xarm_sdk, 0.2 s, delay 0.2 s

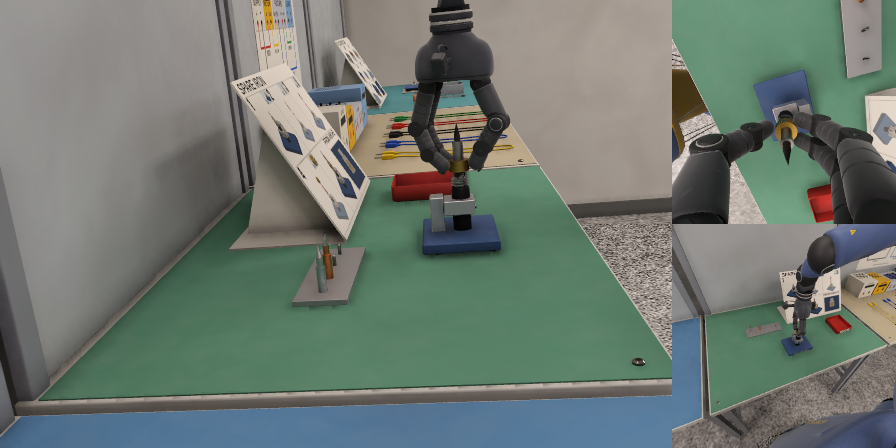R 532 -15 128, 0 -1 -100, 99 -15 0, 25, tips 0 -25 176, 15 21 178, -15 24 178. Base. Camera 353 1046 337, 33 -91 -26, -95 -31 -11
arm.set_servo_cartesian([532.1, -15.3, 128.4, 179.9, 0.5, 81.1])
arm.set_gripper_position(137)
arm.move_thumb(0.0, -24.7, 175.8)
arm.move_index(15.2, 21.1, 177.6)
arm.move_middle(-15.2, 23.7, 178.0)
base.move(0.0, 0.0, 0.0)

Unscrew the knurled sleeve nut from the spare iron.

arm.set_servo_cartesian([533.5, -14.5, 128.2, 180.1, 0.5, 42.3])
arm.set_gripper_position(176)
arm.move_thumb(0.0, -27.6, 175.6)
arm.move_index(15.2, 25.9, 177.4)
arm.move_middle(-15.2, 25.8, 177.8)
base.move(0.0, 0.1, 0.0)
